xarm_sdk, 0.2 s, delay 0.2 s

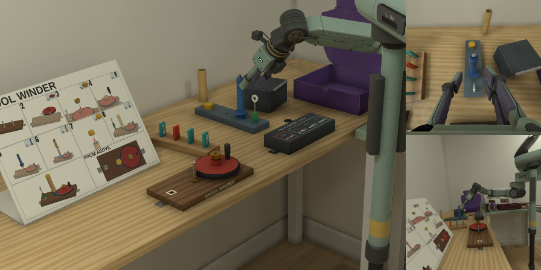R 695 296 146, 53 36 -76, 56 -83 0, 46. Base. Camera -1115 682 796, 91 -12 -40, -15 -99 -5
arm.set_servo_cartesian([694.6, 295.7, 145.8, -179.9, -40.2, 34.0])
arm.set_gripper_position(323)
base.move(0.0, 0.0, 0.0)

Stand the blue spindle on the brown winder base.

arm.set_servo_cartesian([697.4, 297.2, 142.7, -180.0, -40.4, 34.0])
